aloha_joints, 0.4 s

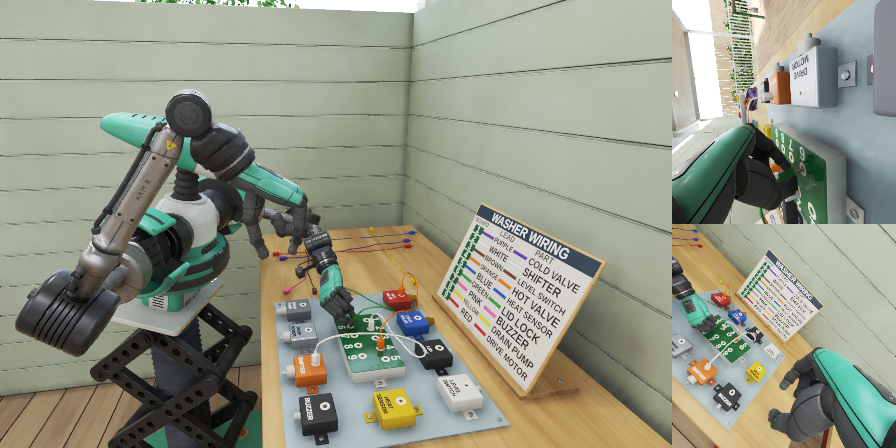R joints 110 73 -46 89 102 -108 -7, 428 -390 379, -1 0 -100, 85 53 -1, 16, tips 15 25 124, 15 68 126, 7 43 74, -10 40 66, -21 39 60. L joints 72 36 -71 117 50 -49 -38, 502 -60 61, 71 -13 -69, 21 98 4, 3, tips 16 -34 124, 16 -59 125, 6 -45 65, -10 -42 59, -21 -40 53. Torso joints 205. Base. Camera 593 -904 594, -14 94 -32, 99 15 0
[1.252, 0.631, -1.248, 2.043, 0.881, -0.855, -0.666, 0.03, 0.016, -0.034, 0.124, 0.016, -0.059, 0.125, 0.006, -0.045, 0.065, -0.010, -0.042, 0.059, -0.021, -0.040, 0.053, 1.921, 1.276, -0.799, 1.561, 1.779, -1.884, -0.128, 0.16, 0.015, 0.025, 0.124, 0.015, 0.068, 0.126, 0.007, 0.043, 0.074, -0.010, 0.040, 0.066, -0.021, 0.039, 0.060, 0.205, 0.000, 0.000, 0.000]

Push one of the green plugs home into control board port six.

[1.243, 0.648, -1.246, 2.075, 0.868, -0.861, -0.650, 0.00, 0.018, -0.040, 0.123, 0.017, -0.053, 0.124, 0.006, -0.045, 0.066, -0.010, -0.041, 0.058, -0.021, -0.041, 0.053, 1.921, 1.276, -0.799, 1.561, 1.779, -1.885, -0.127, 0.17, 0.015, 0.025, 0.124, 0.015, 0.068, 0.126, 0.006, 0.043, 0.073, -0.010, 0.040, 0.066, -0.021, 0.039, 0.059, 0.205, 0.000, 0.000, 0.000]
